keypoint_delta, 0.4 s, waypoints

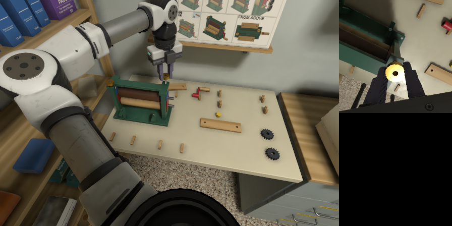R -15 392 518, 1 100 -1, 87 0 49, 27. Base. Head 10 50. Camera 605, 0 76 65, 100 0 0

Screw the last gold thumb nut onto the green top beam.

R501518499520499519476500485 B500500500 E499500
